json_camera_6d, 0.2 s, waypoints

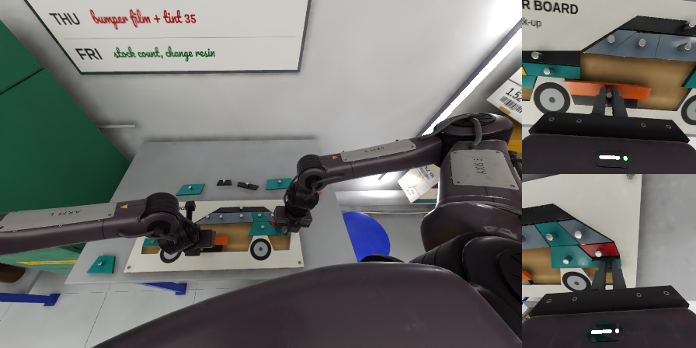R 87 199 625, -13 68 72, 99 8 10, 11. L -194 229 602, -1 41 91, 100 -2 2, 11. Base. Camera 646, 0 -61 -79
{"right": {"position": [0.087, 0.199, 0.625], "rotation": [-0.012, -0.730, 0.683, 0.992, 0.077, 0.100], "gripper": 0.011}, "left": {"position": [-0.194, 0.229, 0.602], "rotation": [-0.021, -0.910, 0.414, 1.000, -0.015, 0.016], "gripper": 0.011}, "base": [0.000, 0.000, 0.000]}

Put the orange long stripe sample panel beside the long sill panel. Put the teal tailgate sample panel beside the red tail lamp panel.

{"right": {"position": [0.087, 0.203, 0.629], "rotation": [-0.007, -0.775, 0.632, 0.999, 0.019, 0.034], "gripper": 0.000}, "left": {"position": [-0.196, 0.231, 0.606], "rotation": [-0.021, -0.835, 0.550, 1.000, -0.016, 0.015], "gripper": 0.000}, "base": [0.000, 0.000, 0.000]}
